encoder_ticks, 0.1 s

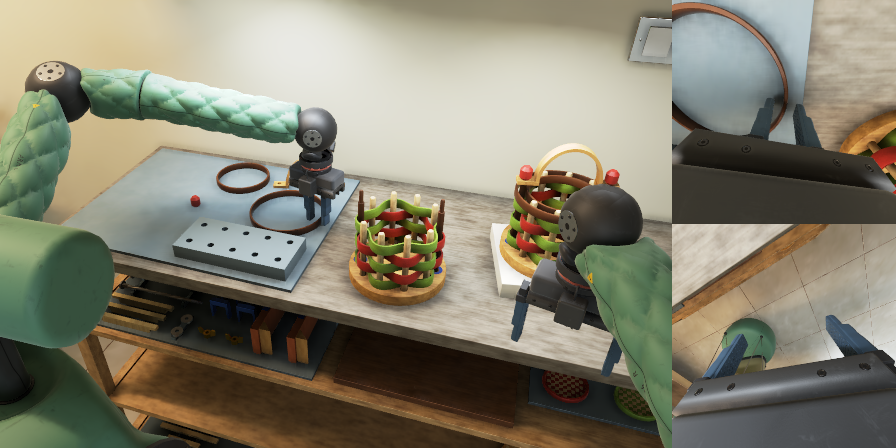R joints 116 83 -87 123 -71 112 -136, 525 -486 138, 0 0 -100, 0 -100 0, 110. L joints 119 32 -112 102 112 -80 64, 754 70 33, 0 1 -100, 0 -100 -1, 28. Torso joints 353. Camera -93 -517 718, 70 44 -57, 53 -85 -1
3372,2991,1058,3444,1242,3325,498,110,3401,2410,773,3212,3324,1141,2774,28,353

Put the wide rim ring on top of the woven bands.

3372,2992,1057,3445,1242,3324,497,110,3397,2410,769,3214,3320,1147,2775,28,354
